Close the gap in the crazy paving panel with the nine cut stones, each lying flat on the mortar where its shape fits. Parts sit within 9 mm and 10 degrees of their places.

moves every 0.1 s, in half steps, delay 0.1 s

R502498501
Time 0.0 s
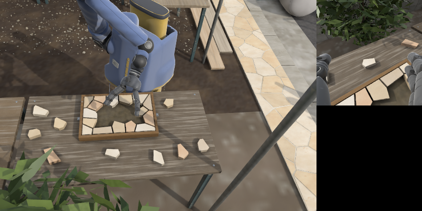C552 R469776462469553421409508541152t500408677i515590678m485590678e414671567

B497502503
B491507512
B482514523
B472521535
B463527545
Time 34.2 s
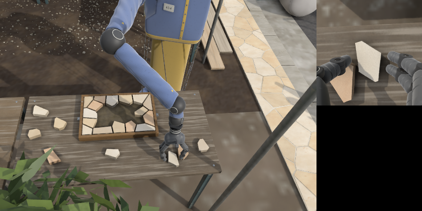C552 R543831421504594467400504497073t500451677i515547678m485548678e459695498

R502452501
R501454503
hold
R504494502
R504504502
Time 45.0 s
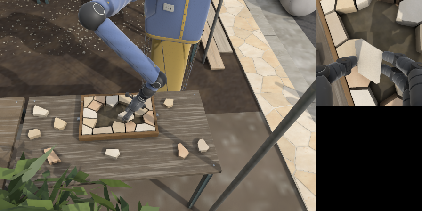C552 R473817480454589499534519592047t500465676i515535678m485534678e437670507

R491510511497510503500e520496494
R499508508499504502500e513502495
hold
hold
hold
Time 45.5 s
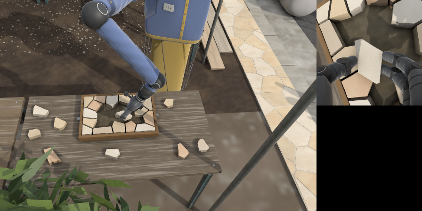C552 R470819482452588500539522589047t500465676i515535678m485534678e440668506

R500498500
R502500496500502500500
R502504496
R503506499
R502506501
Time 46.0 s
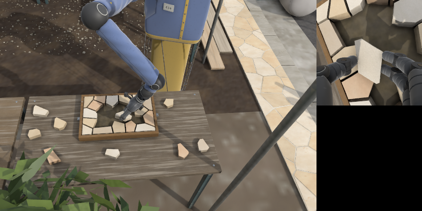C552 R470820482452588501540521589047t500465676i515535678m485534678e440669506

R502506501
R502506501
R502508501
R503508503
R503508503
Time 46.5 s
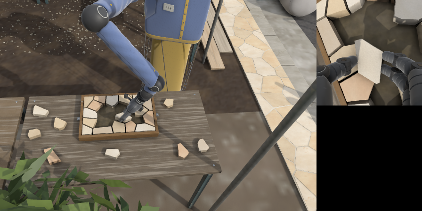C552 R470824481452588500540521589047t500465676i515535678m485534678e440671506

R503508503
R502508501
R502506501
R504502502
R504500502
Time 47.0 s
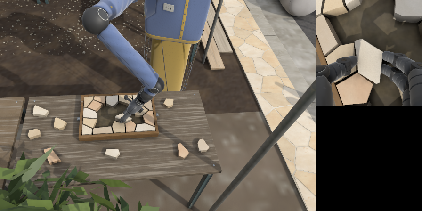C552 R470827482452588501540521589047t500465676i515535678m485534678e441673505

R504500502
R502502501
R502502501
R502496501
hold
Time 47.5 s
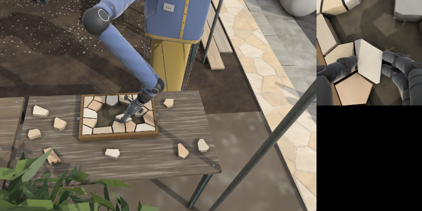C552 R470827482452588500540522589047t500465676i515535678m485534678e441674505

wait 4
Rt500516496i500486497m500488497
Rt500506499i500495499m500495499
Rt500499500i500501500m500501500
Rt500498500i500502500m500502500
Rt500497500i500503500m500503500
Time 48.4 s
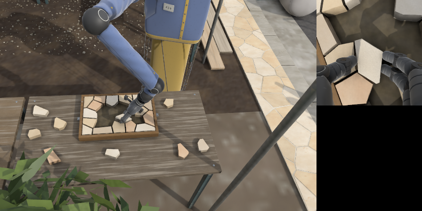C552 R470827481452588500540521589049t500464677i515536678m485535678e441674505

Rt500495500i500504500m500505500
Rm500504500
hold
hold
hold
R502472501t500492500i500507500m500508500
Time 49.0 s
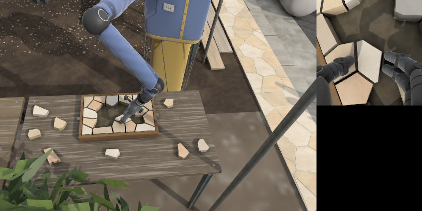C552 R470827481452588500540521589058t500459677i515540678m485540678e441674505

R507448505498500499500t500484500i500516500m500516500
R529440519493504491500m500515500
R552450536489506480500
R563464540483504473500
R560478542479504469500e436486533
